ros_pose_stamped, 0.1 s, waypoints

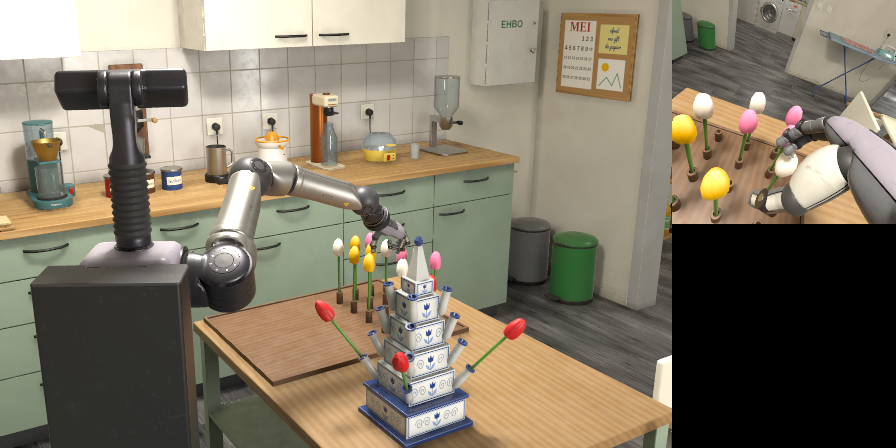R 565 -496 223, 44 16 -89, 26 -96 -5, 51, tips 12 8 105, 20 71 105, 6 71 105, -8 34 55. Base. Camera -1265 -337 833, 96 -2 -28, -2 -100 -1
pose: {position: {x: 0.5652, y: -0.4957, z: 0.2233}, orientation: {x: -0.963, y: -0.121, z: -0.233, w: 0.056}}
gripper: {position: 0.0505}
thumb: {thumb_x: 0.0125, thumb_y: 0.0077, thumb_z: 0.1046}
index: {index_x: 0.0200, index_y: 0.0710, index_z: 0.1054}
middle: {middle_x: 0.0057, middle_y: 0.0707, middle_z: 0.1053}
ring: {ring_x: -0.0082, ring_y: 0.0335, ring_z: 0.0553}
base: {forward: 0.0000, left: 0.0000, turn_left: 0.000}

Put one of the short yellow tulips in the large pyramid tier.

pose: {position: {x: 0.6028, y: -0.4638, z: 0.2096}, orientation: {x: -0.962, y: -0.160, z: -0.217, w: 0.048}}
gripper: {position: 0.0506}
thumb: {thumb_x: 0.0124, thumb_y: 0.0077, thumb_z: 0.1043}
index: {index_x: 0.0198, index_y: 0.0715, index_z: 0.1051}
middle: {middle_x: 0.0056, middle_y: 0.0713, middle_z: 0.1052}
ring: {ring_x: -0.0082, ring_y: 0.0335, ring_z: 0.0554}
base: {forward: -0.0003, left: -0.0001, turn_left: 0.000}
